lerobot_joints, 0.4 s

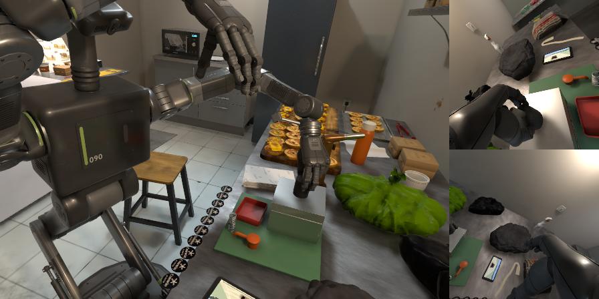R joints 139 5 -78 70 -87 104 -114, 434 46 502, 0 0 -100, 100 0 0, 96, tips 15 -12 123, 21 106 124, 4 106 125, -13 107 122, -28 104 102. L joints -48 114 47 90 126 -51 -38, 512 360 167, 0 0 -100, -69 72 0, 38, tips 14 -20 124, 24 -73 125, 6 -73 125, -10 -40 63, -21 -39 57. Torso joints 246. Base. Camera 716 -326 606, -53 71 -46, 78 62 7
{"right_j1.pos": 138.9, "right_j2.pos": 5.0, "right_j3.pos": -77.9, "right_j4.pos": 70.3, "right_j5.pos": -87.3, "right_j6.pos": 104.3, "right_j7.pos": -113.6, "right_grip.pos": 100, "right_thumb_x.pos": 14.9, "right_thumb_y.pos": -12.1, "right_thumb_z.pos": 123.1, "right_index_x.pos": 21.1, "right_index_y.pos": 105.6, "right_index_z.pos": 124.2, "right_middle_x.pos": 3.9, "right_middle_y.pos": 106.3, "right_middle_z.pos": 125.3, "right_ring_x.pos": -12.6, "right_ring_y.pos": 106.7, "right_ring_z.pos": 121.6, "right_little_x.pos": -28.1, "right_little_y.pos": 104.4, "right_little_z.pos": 102.2, "left_j1.pos": -47.9, "left_j2.pos": 113.8, "left_j3.pos": 47.0, "left_j4.pos": 90.5, "left_j5.pos": 125.9, "left_j6.pos": -50.6, "left_j7.pos": -37.6, "left_grip.pos": 39, "left_thumb_x.pos": 14.4, "left_thumb_y.pos": -20.2, "left_thumb_z.pos": 124.2, "left_index_x.pos": 23.7, "left_index_y.pos": -73.0, "left_index_z.pos": 125.4, "left_middle_x.pos": 6.4, "left_middle_y.pos": -73.1, "left_middle_z.pos": 125.4, "left_ring_x.pos": -9.6, "left_ring_y.pos": -40.0, "left_ring_z.pos": 62.8, "left_little_x.pos": -21.0, "left_little_y.pos": -39.0, "left_little_z.pos": 56.9, "t1.pos": 246.4, "forward.pos": 0.0, "left.pos": 0.0, "turn_left.pos": 0.0}

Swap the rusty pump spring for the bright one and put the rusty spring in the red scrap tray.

{"right_j1.pos": 138.9, "right_j2.pos": 5.1, "right_j3.pos": -77.9, "right_j4.pos": 70.3, "right_j5.pos": -87.3, "right_j6.pos": 104.3, "right_j7.pos": -113.6, "right_grip.pos": 100, "right_thumb_x.pos": 14.9, "right_thumb_y.pos": -12.0, "right_thumb_z.pos": 123.1, "right_index_x.pos": 21.1, "right_index_y.pos": 105.6, "right_index_z.pos": 124.3, "right_middle_x.pos": 3.9, "right_middle_y.pos": 106.3, "right_middle_z.pos": 125.3, "right_ring_x.pos": -12.6, "right_ring_y.pos": 106.7, "right_ring_z.pos": 121.6, "right_little_x.pos": -28.2, "right_little_y.pos": 104.3, "right_little_z.pos": 102.2, "left_j1.pos": -32.1, "left_j2.pos": 116.9, "left_j3.pos": 29.0, "left_j4.pos": 105.3, "left_j5.pos": 92.3, "left_j6.pos": -39.8, "left_j7.pos": 26.3, "left_grip.pos": 23, "left_thumb_x.pos": 17.0, "left_thumb_y.pos": -40.6, "left_thumb_z.pos": 119.6, "left_index_x.pos": 22.7, "left_index_y.pos": -61.4, "left_index_z.pos": 123.4, "left_middle_x.pos": 5.6, "left_middle_y.pos": -59.8, "left_middle_z.pos": 121.4, "left_ring_x.pos": -9.6, "left_ring_y.pos": -40.0, "left_ring_z.pos": 58.8, "left_little_x.pos": -20.6, "left_little_y.pos": -39.8, "left_little_z.pos": 52.9, "t1.pos": 246.4, "forward.pos": 0.0, "left.pos": 0.0, "turn_left.pos": 0.0}
